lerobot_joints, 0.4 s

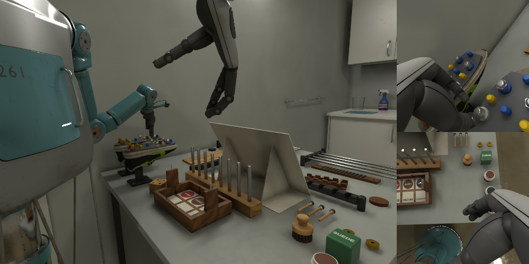R joints 84 18 -70 82 -84 95 -115, 413 -6 423, -72 23 -66, 69 19 -69, 96, tips 15 -12 123, 21 106 124, 4 106 125. L joints -11 15 61 114 -13 -101 54, 107 645 216, 0 0 -100, 44 -90 0, 12, tips 16 -28 124, 16 -65 125, 7 -43 74. Torso joints 477. Base. Camera 482 -394 416, -13 97 -18, 99 13 -4
{"right_j1.pos": 83.7, "right_j2.pos": 17.6, "right_j3.pos": -69.6, "right_j4.pos": 81.7, "right_j5.pos": -84.2, "right_j6.pos": 95.1, "right_j7.pos": -115.3, "right_grip.pos": 100, "right_thumb_x.pos": 15.0, "right_thumb_y.pos": -12.1, "right_thumb_z.pos": 123.1, "right_index_x.pos": 21.2, "right_index_y.pos": 105.7, "right_index_z.pos": 124.2, "right_middle_x.pos": 4.0, "right_middle_y.pos": 106.3, "right_middle_z.pos": 125.3, "left_j1.pos": -10.8, "left_j2.pos": 15.0, "left_j3.pos": 61.4, "left_j4.pos": 114.4, "left_j5.pos": -12.8, "left_j6.pos": -100.7, "left_j7.pos": 53.8, "left_grip.pos": 12, "left_thumb_x.pos": 15.7, "left_thumb_y.pos": -27.6, "left_thumb_z.pos": 124.4, "left_index_x.pos": 15.5, "left_index_y.pos": -65.4, "left_index_z.pos": 125.2, "left_middle_x.pos": 6.6, "left_middle_y.pos": -43.2, "left_middle_z.pos": 74.1, "t1.pos": 476.8, "forward.pos": 0.0, "left.pos": 0.0, "turn_left.pos": 0.0}

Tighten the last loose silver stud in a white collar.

{"right_j1.pos": 83.7, "right_j2.pos": 17.6, "right_j3.pos": -69.6, "right_j4.pos": 81.6, "right_j5.pos": -84.2, "right_j6.pos": 95.1, "right_j7.pos": -115.3, "right_grip.pos": 100, "right_thumb_x.pos": 15.0, "right_thumb_y.pos": -12.0, "right_thumb_z.pos": 123.1, "right_index_x.pos": 21.2, "right_index_y.pos": 105.6, "right_index_z.pos": 124.3, "right_middle_x.pos": 4.0, "right_middle_y.pos": 106.3, "right_middle_z.pos": 125.3, "left_j1.pos": -10.7, "left_j2.pos": 14.9, "left_j3.pos": 61.3, "left_j4.pos": 113.9, "left_j5.pos": -13.1, "left_j6.pos": -100.3, "left_j7.pos": 54.2, "left_grip.pos": 12, "left_thumb_x.pos": 15.5, "left_thumb_y.pos": -27.7, "left_thumb_z.pos": 124.4, "left_index_x.pos": 15.4, "left_index_y.pos": -65.1, "left_index_z.pos": 124.5, "left_middle_x.pos": 6.6, "left_middle_y.pos": -43.3, "left_middle_z.pos": 74.3, "t1.pos": 476.9, "forward.pos": -0.1, "left.pos": 0.0, "turn_left.pos": 0.0}
